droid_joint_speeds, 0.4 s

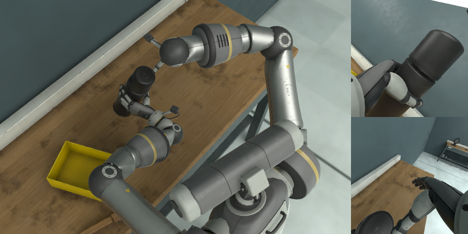R joints 155 39 -100 103 89 -113 150, 633 -193 359, 40 15 -90, 5 -99 -14, 81, tips 13 -19 100, 20 104 96, 3 108 101, -12 105 96, -27 95 80. L joints 119 4 -114 99 -10 -101 -172, 710 -115 223, 83 -55 4, -51 -79 -34, 66, tips 12 0 105, 17 -83 106, 2 -76 107, -11 -78 103, -24 -81 90. Torso joints 165. Camera 120 377 1288, 33 -40 -85, -75 -66 2

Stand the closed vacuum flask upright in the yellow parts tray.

[0.36, 0.42, -0.08, 0.09, 0.01, -0.09, -0.40, 0.00, 0.000, 0.000, 0.000, 0.000, 0.000, 0.000, 0.000, 0.000, 0.000, 0.000, 0.000, 0.000, 0.000, 0.000, 0.000, 0.46, 0.54, -0.16, 0.61, 0.21, 0.38, 0.22, 0.36, 0.000, 0.000, 0.000, 0.000, 0.000, 0.000, 0.000, 0.000, 0.000, 0.000, 0.000, 0.000, 0.000, 0.000, 0.000, -0.011]
